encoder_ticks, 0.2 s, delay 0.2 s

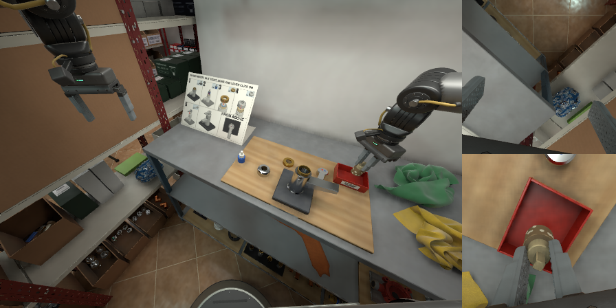R joints 128 54 -142 93 -70 21 -155, 499 -509 109, 0 0 -100, 99 13 0, 22. L joints 139 28 -130 85 -84 42 134, 542 327 309, 0 0 -100, 0 100 0, 110. Torso joints 721. Base. Camera 132 -3 541, 72 -3 -70, -4 -100 0
3506,2665,438,3102,1250,2283,282,22,3628,2372,574,3013,1095,2529,3568,110,721,0,0,2048

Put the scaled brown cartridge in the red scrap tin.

3448,2684,495,3096,1237,2247,276,11,3628,2372,574,3013,1096,2529,3568,110,721,0,0,2048
